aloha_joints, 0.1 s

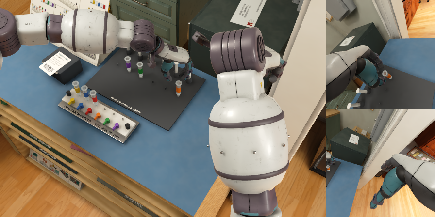R joints 114 31 -47 91 57 -109 42, 793 -156 491, 0 0 -100, 100 0 0, 119, tips 21 -14 152, 30 130 154, 6 130 155. L joints 121 45 -105 84 83 -46 22, 887 215 131, -1 0 -100, -92 38 1, 33, tips 21 -31 153, 33 -85 155, 9 -85 154. Torso joints 473. Base. Camera 285 -440 1189, 36 44 -82, 76 -65 -2
[2.104, 0.780, -1.827, 1.470, 1.448, -0.800, 0.388, 0.28, 0.021, -0.031, 0.153, 0.033, -0.085, 0.155, 0.009, -0.085, 0.154, 1.983, 0.544, -0.814, 1.592, 0.995, -1.907, 0.732, 1.00, 0.021, -0.014, 0.152, 0.030, 0.130, 0.154, 0.006, 0.130, 0.155, 0.473, 0.000, 0.000, 0.000]

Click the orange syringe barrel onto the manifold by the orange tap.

[2.086, 0.776, -1.828, 1.466, 1.426, -0.780, 0.399, 0.28, 0.021, -0.031, 0.153, 0.033, -0.085, 0.155, 0.009, -0.084, 0.154, 1.981, 0.544, -0.814, 1.592, 0.996, -1.907, 0.732, 1.00, 0.021, -0.014, 0.152, 0.030, 0.130, 0.154, 0.006, 0.130, 0.155, 0.473, 0.000, 0.000, 0.000]
